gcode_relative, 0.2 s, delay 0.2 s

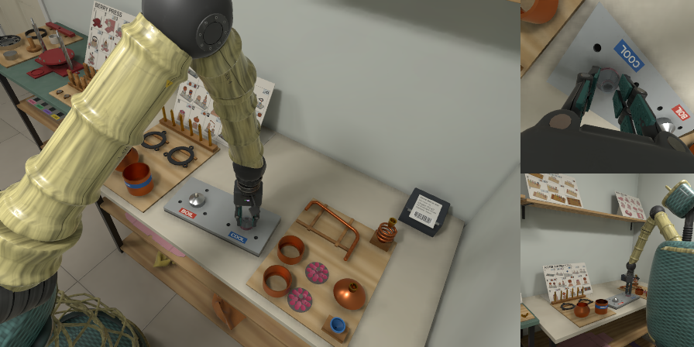R 582 -410 65, 0 1 -100, -44 90 1, 34. Base. Camera 30 -694 913, 63 28 -72, 46 -89 5

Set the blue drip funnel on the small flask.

G91 G1 X0.2 Y-0.3 Z8.7
